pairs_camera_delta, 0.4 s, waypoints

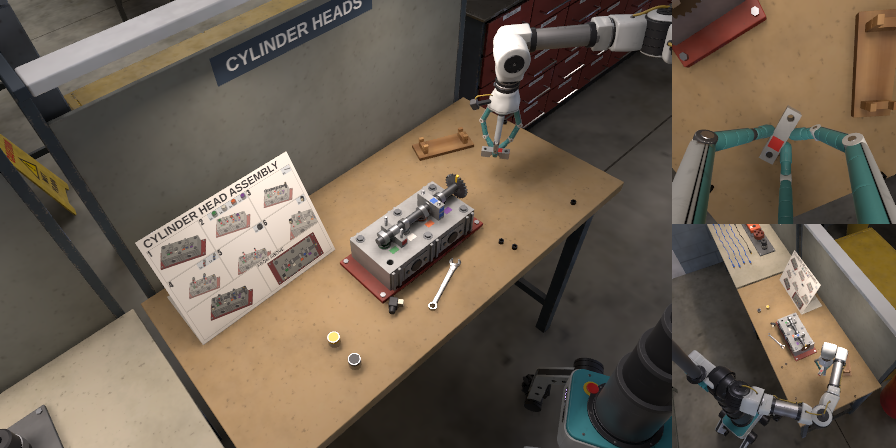R 453 -212 1478, 10 66 74, 33 -73 60, 17, tips 0 -20 199, 10 8 198, -8 8 198. Base. Camera 1952, -10 -66 -75

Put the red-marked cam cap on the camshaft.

position x=-96 y=+30 z=-92 rotation rx=+0.5 ry=+6.3 rz=+7.5 grip=-15 thumb thumb_x=+0 thumb_y=+13 thumb_z=-4 index index_x=+1 index_y=-8 index_z=-1 middle middle_x=+1 middle_y=-11 middle_z=-3 | base forward=+0 left=+0 turn_left=+0.0
